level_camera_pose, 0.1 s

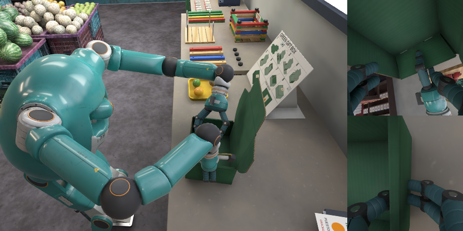R 101 741 579, 9 98 18, -10 19 -98, 5, tips 0 -13 144, 12 10 143, -12 9 142. L 107 657 704, -29 70 -65, 77 -24 -59, 77, tips 0 48 145, 12 -47 146, -12 -46 147. Base. Camera 790, -2 63 78, 100 4 0
R525685395509598518490519402005t500500500i500500500m500500500 L527664426471570435577476441077t500500500i500500500m500500500 B500500500

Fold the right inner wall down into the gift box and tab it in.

R525685395509598518490519402000t500525486i500485494m500487495 L527663424471561426585480450078m500500501
